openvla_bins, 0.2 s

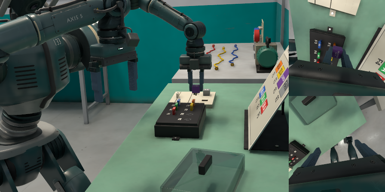R -68 -12 961, 6 96 27, -65 24 -72, 110. L 190 -31 1434, 6 96 28, 97 1 -25, 27. Base. Camera 486, -6 -96 -27

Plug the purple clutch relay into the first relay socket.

128 128 128 128 128 128 255 117 138 96 128 128 128 0 128 128 128
